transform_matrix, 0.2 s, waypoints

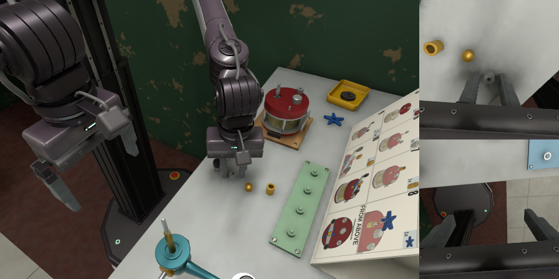R 209 -244 177, 0 0 -100, 0 -100 0, 110. L 328 -30 20, 0 0 -100, -86 -50 0, 30. Base. Camera 485 -369 489, -39 60 -70, 86 51 -3
right matrix: 1.000 0.000 0.000 0.209 0.000 -1.000 0.001 -0.244 0.000 -0.001 -1.000 0.177; gripper: 0.110
left matrix: 0.503 -0.864 0.000 0.328 -0.864 -0.503 0.004 -0.030 -0.003 -0.002 -1.000 0.020; gripper: 0.030
base: 0.000 0.000 0.000

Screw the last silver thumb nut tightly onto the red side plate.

right matrix: 1.000 0.001 0.001 0.209 0.001 -1.000 0.000 -0.244 0.001 0.000 -1.000 0.177
left matrix: 0.503 -0.864 0.002 0.328 -0.864 -0.503 0.002 -0.030 -0.001 -0.003 -1.000 0.015
